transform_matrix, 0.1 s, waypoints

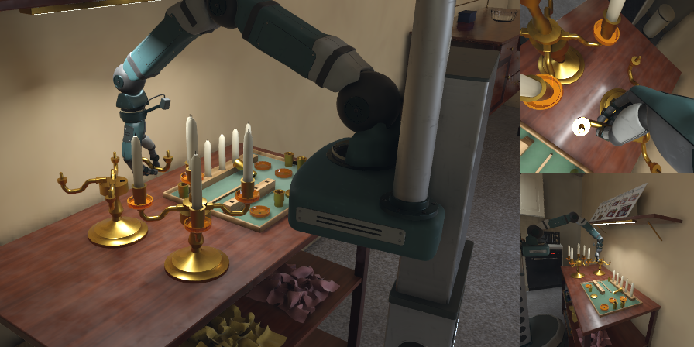R 626 -106 942, -17 -58 -80, 15 78 -60, 4, tips 15 37 124, 24 57 125, 6 56 125. Base. Camera -178 981 1503, 38 -83 -40, -90 -43 2
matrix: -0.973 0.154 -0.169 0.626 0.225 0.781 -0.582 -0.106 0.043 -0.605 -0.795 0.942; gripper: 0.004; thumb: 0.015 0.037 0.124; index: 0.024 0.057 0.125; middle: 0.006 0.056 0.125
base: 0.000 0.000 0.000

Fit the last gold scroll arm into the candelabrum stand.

matrix: -0.981 -0.180 0.071 0.635 -0.187 0.788 -0.587 -0.083 0.049 -0.589 -0.807 0.928; gripper: 0.000; thumb: 0.018 0.057 0.116; index: 0.022 0.046 0.121; middle: 0.005 0.047 0.120
base: 0.000 0.000 0.001
